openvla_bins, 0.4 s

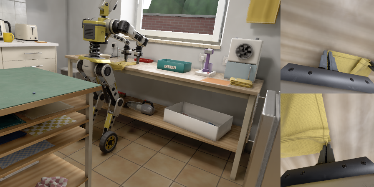R -28 -338 2317, -9 96 28, 53 -19 83, 2. L -164 -375 2403, -8 96 28, 84 22 -49, 4. Base. Camera 1121, 8 -96 -28

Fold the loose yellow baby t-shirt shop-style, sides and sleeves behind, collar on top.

134 125 137 128 128 128 9 134 125 137 128 128 128 16 128 128 128
